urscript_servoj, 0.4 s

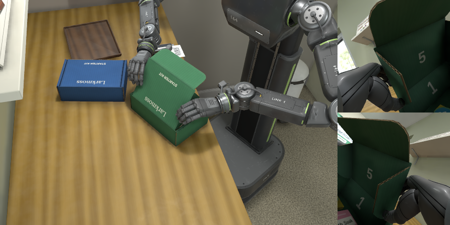R joints 31 59 -54 121 -9 -17 79, 516 -116 114, 49 51 -70, 66 31 69, 37, tips 13 15 104, 18 65 106, 3 64 105, -11 65 102, -23 66 92. L joints 44 55 -75 126 -25 -44 98, 512 91 108, 58 -40 -71, -72 15 -68, 36, tips 12 -15 105, 18 -64 105, 4 -63 105, -10 -64 102, -23 -66 92. Torso joints 709. Base. Camera 1058 618 958, -45 -50 -74, -75 66 1
servoj([0.5361, 1.0334, -0.9466, 2.1032, -0.1612, -0.2917, 1.3834]) # right
rq_move(139) # right
set_thumb([0.013, 0.015, 0.104]) # right
set_index([0.018, 0.065, 0.106]) # right
set_middle([0.003, 0.064, 0.105]) # right
set_ring([-0.011, 0.065, 0.102]) # right
set_little([-0.023, 0.066, 0.092]) # right
servoj([0.7743, 0.9653, -1.3080, 2.1991, -0.4428, -0.7720, 1.7178]) # left
rq_move(140) # left
set_thumb([0.012, -0.015, 0.105]) # left
set_index([0.018, -0.064, 0.105]) # left
set_middle([0.004, -0.063, 0.105]) # left
set_ring([-0.010, -0.064, 0.102]) # left
set_little([-0.023, -0.066, 0.092]) # left
set_torso([0.709])
set_base([0.000, 0.000, 0.0000])

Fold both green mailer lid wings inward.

servoj([1.0296, 1.1340, -1.4404, 2.0101, 0.1344, -0.0503, 1.3276]) # right
set_thumb([0.015, 0.015, 0.105]) # right
set_index([0.018, 0.063, 0.105]) # right
set_middle([0.003, 0.065, 0.105]) # right
servoj([0.9631, 1.0621, -1.4144, 2.1370, -0.1584, -0.4141, 1.6117]) # left
set_thumb([0.015, -0.014, 0.105]) # left
set_index([0.018, -0.063, 0.105]) # left
set_ring([-0.010, -0.065, 0.102]) # left
set_base([0.000, 0.000, -0.0001])
